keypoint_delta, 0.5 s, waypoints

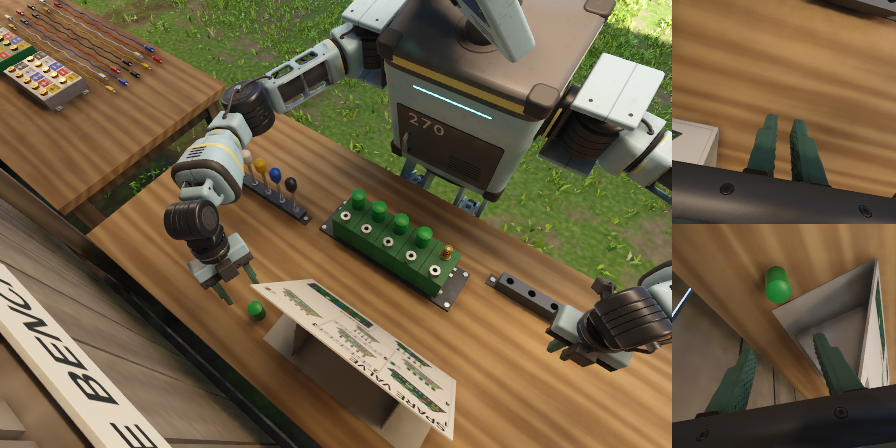R -226 737 289, 22 94 -27, 79 -1 61, 56. L 405 733 158, -1 100 0, 80 1 -60, 14. Base. Camera 904, -3 85 52, 100 3 0

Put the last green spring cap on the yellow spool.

R504599498501500499500501500 L500500500 B500500500
